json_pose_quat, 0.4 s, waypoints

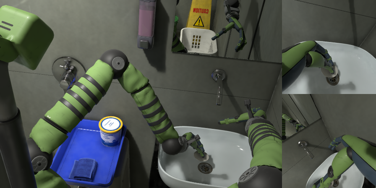R 728 -17 1118, 12 78 -61, 98 -17 -3, 118, tips 15 -28 141, 23 110 144, 6 110 144. L 720 93 843, 54 -36 -76, -56 -83 0, 7, tips 15 -30 147, 23 -53 144, 6 -52 143. Camera -119 -510 1877, 51 63 -59, 80 -60 4
{"right": {"position": [0.728, -0.017, 1.118], "rotation": [0.292, -0.692, -0.573, -0.329], "gripper": 0.118, "thumb": [0.015, -0.028, 0.141], "index": [0.023, 0.110, 0.144], "middle": [0.006, 0.110, 0.144]}, "left": {"position": [0.720, 0.093, 0.843], "rotation": [0.099, 0.897, -0.274, 0.332], "gripper": 0.007, "thumb": [0.015, -0.030, 0.147], "index": [0.023, -0.053, 0.144], "middle": [0.006, -0.052, 0.143]}}

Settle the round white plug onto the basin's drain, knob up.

{"right": {"rotation": [0.292, -0.691, -0.573, -0.329]}, "left": {"position": [0.738, 0.074, 0.783], "rotation": [0.113, 0.885, -0.310, 0.328], "gripper": 0.000, "thumb": [0.017, -0.041, 0.147], "index": [0.021, -0.045, 0.140], "middle": [0.006, -0.050, 0.142]}}
